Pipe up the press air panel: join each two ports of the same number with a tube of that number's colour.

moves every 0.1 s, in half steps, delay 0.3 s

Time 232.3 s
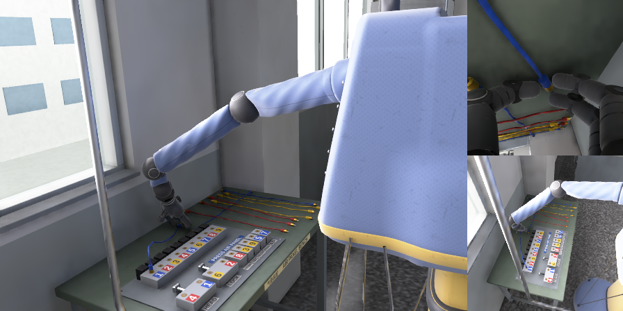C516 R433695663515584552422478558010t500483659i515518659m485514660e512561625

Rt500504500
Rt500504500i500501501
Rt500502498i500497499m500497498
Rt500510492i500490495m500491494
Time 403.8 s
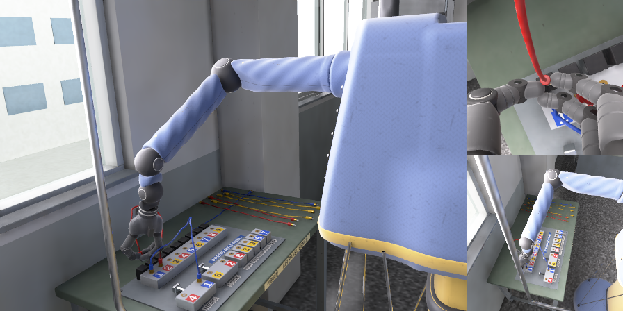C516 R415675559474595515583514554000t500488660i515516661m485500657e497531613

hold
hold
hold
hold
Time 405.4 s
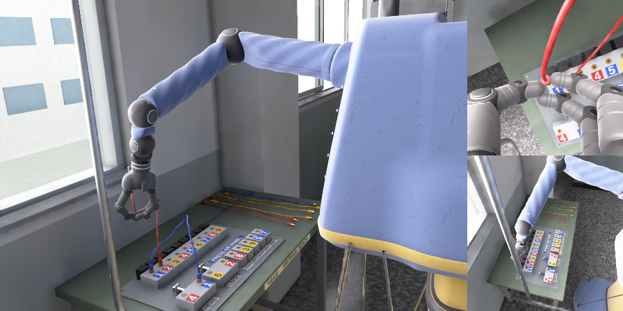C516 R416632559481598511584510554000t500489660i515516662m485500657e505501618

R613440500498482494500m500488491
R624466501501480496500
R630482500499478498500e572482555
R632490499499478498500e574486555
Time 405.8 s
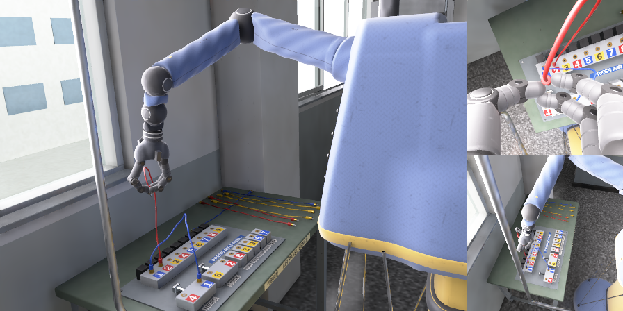C516 R435614559483598507578509562000t500489660i515516662m485499657e518488627

R632492499499478496500e573492553
R630496500499478498500e572500549
R630510500500480500500e573510553
R616538497501482502500
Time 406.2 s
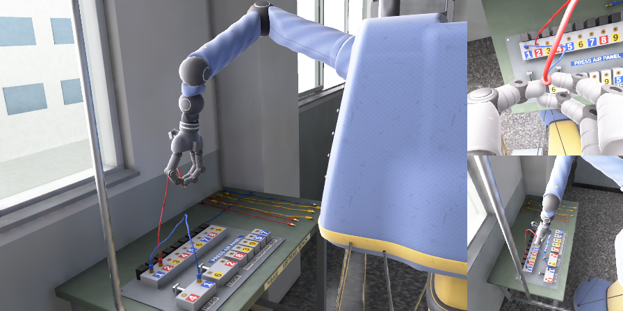C516 R463610560482598504567509574000t500489660i515516662m485499658e535483639

R599568496502486506500
R566596496503490510500t500523482i500476486e509582535
R538610494502494512500t500520485i500478488m500491493e494600527
R523618493502498514500t500517488i500481490m500494495e489614524
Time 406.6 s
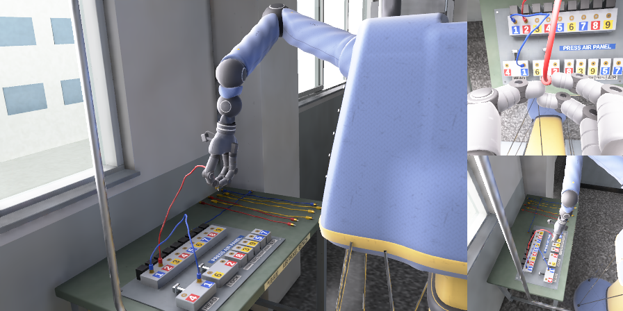C516 R489619561478597503556510582000t500489660i515516662m485499658e546490648

R515618495503500516500t500516489i500482491m500494496e497622524
R511616496503500516500t500518487i500480490m500493495e505628522
R510612497503500516500t500520484i500478488m500491493e519626521
R500600500506500519500t500522483i500477487m500489492e525620519
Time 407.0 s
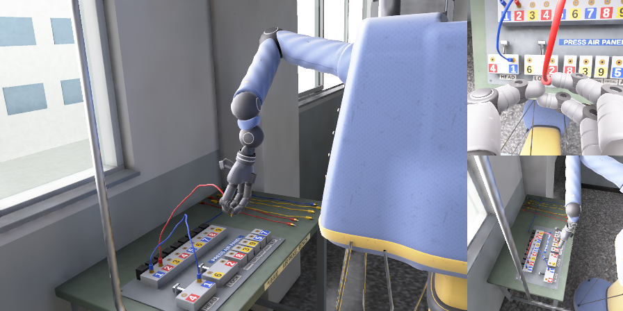C516 R494645560468595503552515584000t500489661i515516662m485499658e542513652

R490588503508502520500t500524481i500475486m500488491
R486564502507500517500e548604519
R484544503506500513500e562596523
R490522503505500509500i500474485e550562518
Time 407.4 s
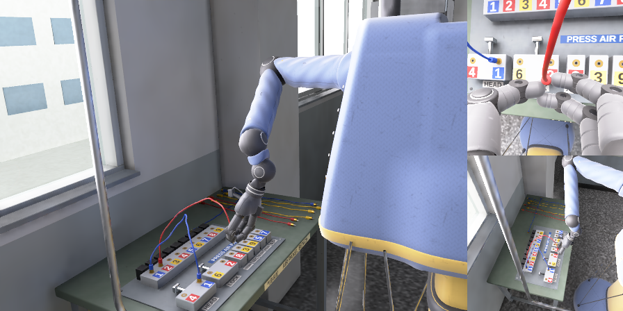C516 R493667561456590507550518585000t500489660i515516662m485499658e543538654

hold
Rt500523482i500475486
Rt500520485i500478488m500491493
R499498496t500517488i500481490m500494495
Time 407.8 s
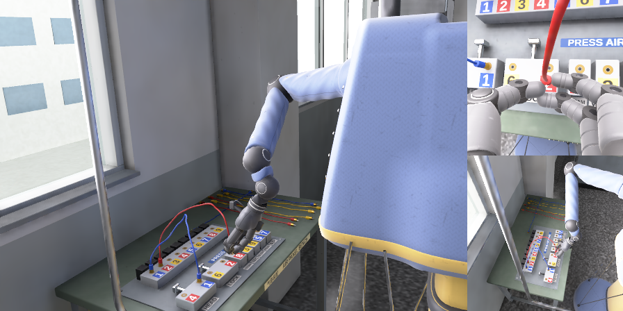C516 R491674562451587509549518585000t500489661i515517662m485499658e549551656

Rt500513491i500483492m500496497
R494500500499500498500i500484492m500497497
R482506503500500494500
R473510506501500491500
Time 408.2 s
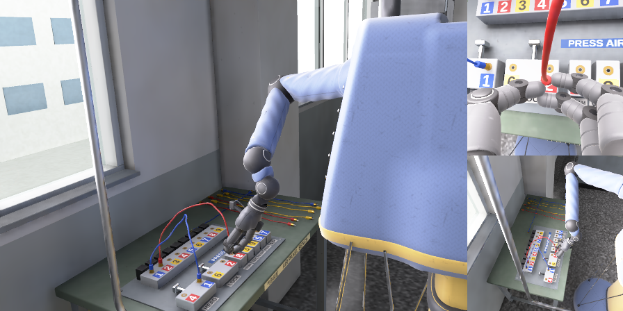C516 R491674562451586509549518585000t500489661i515516662m485499658e550552657

R467514508501502489500
R473514506501502491500
R486514502
R496510501
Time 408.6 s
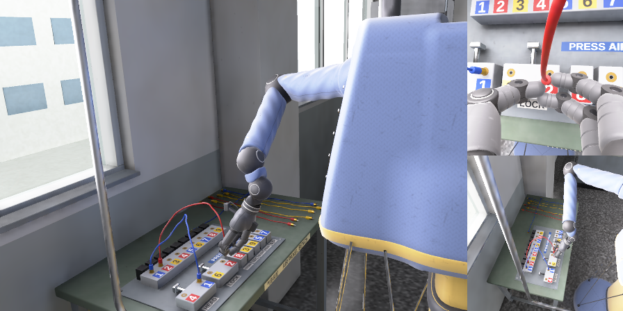C516 R485677563456589510550516585000t500489661i515516662m485500658e545550654

R500506500
R501504497
R501504496
R501504497
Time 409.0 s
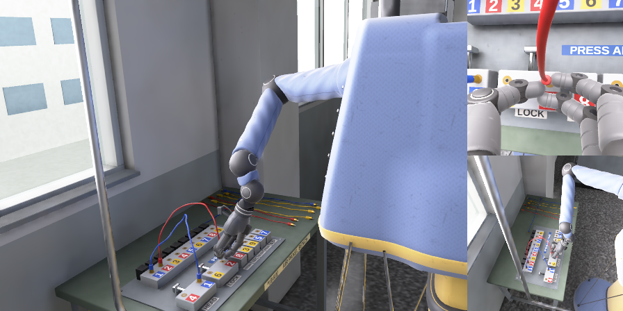C516 R483680564458590510551514585000t500489661i515516662m485500658e544551654

R501506497
R501504497
R501502496
R501504496t500515489i500483491m500494496
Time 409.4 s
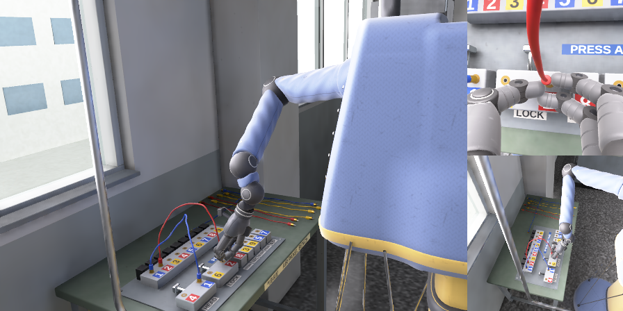C516 R483681564458590510550514585000t500489661i515516662m485500658e544553653

R502504499t500517488i500481490m500493495
R502506499t500519486i500479489m500491494
R503508495t500521484i500477487m500490492
Rt500523482i500475486m500488491
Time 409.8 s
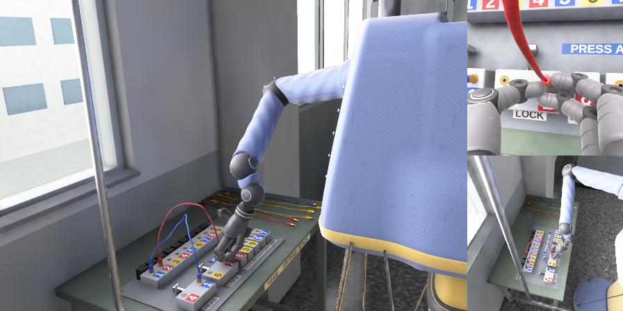C516 R483682564457590510551514585000t500489661i515516662m485499658e544553654

R501506497t500524481i500474485m500487490
hold
R501506497499500498500
hold
